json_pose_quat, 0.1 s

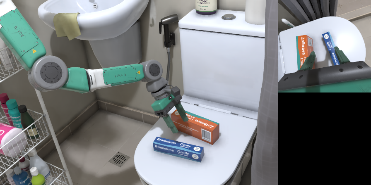R 443 280 548, 48 -3 -88, -7 -100 -1, 64. Camera 892 -514 1290, -51 67 -54, 83 54 -13
{"arm": {"position": [0.443, 0.280, 0.548], "rotation": [0.006, 0.968, -0.033, 0.250], "gripper": 0.064}}

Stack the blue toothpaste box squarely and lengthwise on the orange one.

{"arm": {"position": [0.435, 0.272, 0.539], "rotation": [0.001, 0.968, -0.016, 0.250]}}
